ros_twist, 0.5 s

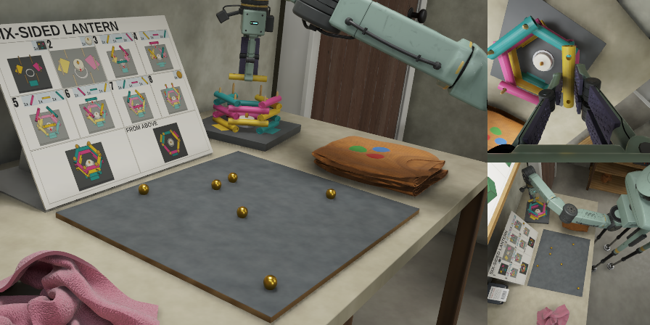R 798 -271 133, 0 0 -100, 40 -92 0, 16. Base. Camera 312 1091 415, 31 -89 -33, -93 -36 8

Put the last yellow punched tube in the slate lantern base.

twist: {linear: {x: 0.000, y: 0.000, z: -0.037}, angular: {x: 0.00, y: 0.00, z: 0.00}}
gripper: {position: 0.012}
cmd_vel: {linear: {x: 0.000, y: 0.000}, angular: {z: 0.000}}
